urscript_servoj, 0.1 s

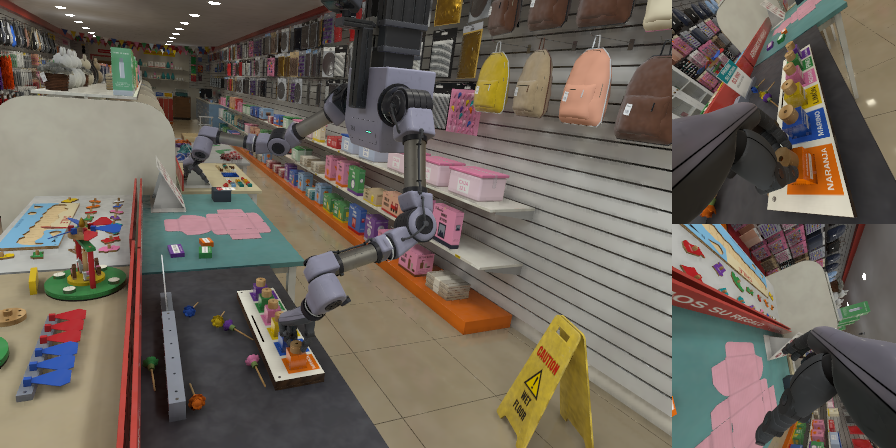R joints 39 38 49 158 69 -154, 542 -698 329, -35 -46 -82, 62 -77 16, 96, tips 15 -12 123, 26 105 124, 5 106 125, -16 106 122, -40 102 103. L joints 0 26 77 64 -70 -83, 384 366 89, 1 0 -100, -40 92 0, 23, tips 16 -27 124, 22 -64 125, 5 -67 126, -12 -43 55, -28 -40 51. Torso joints 696. Base. Camera 734 1361 745, -38 -88 -28, -92 37 8
servoj([0.6892, 0.6584, 0.8638, 2.7494, 1.1976, -2.6810]) # right
rq_move(0) # right
set_thumb([0.015, -0.012, 0.123]) # right
set_index([0.026, 0.105, 0.124]) # right
set_middle([0.005, 0.106, 0.125]) # right
set_ring([-0.016, 0.106, 0.122]) # right
set_little([-0.040, 0.102, 0.103]) # right
servoj([0.0074, 0.4559, 1.3381, 1.1246, -1.2162, -1.4517]) # left
rq_move(193) # left
set_thumb([0.016, -0.027, 0.124]) # left
set_index([0.022, -0.064, 0.125]) # left
set_middle([0.005, -0.067, 0.126]) # left
set_ring([-0.012, -0.043, 0.055]) # left
set_little([-0.028, -0.040, 0.051]) # left
set_torso([0.696])
set_base([0.000, 0.000, 0.0000])

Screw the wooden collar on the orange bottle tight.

servoj([0.0106, 0.4537, 1.3289, 1.1243, -1.2196, -1.4633]) # left
rq_move(233) # left
set_thumb([0.014, -0.042, 0.120]) # left
set_index([0.022, -0.057, 0.123]) # left
set_middle([0.005, -0.058, 0.123]) # left
set_ring([-0.012, -0.042, 0.056]) # left
set_little([-0.027, -0.039, 0.051]) # left
set_base([0.000, 0.000, 0.0002])
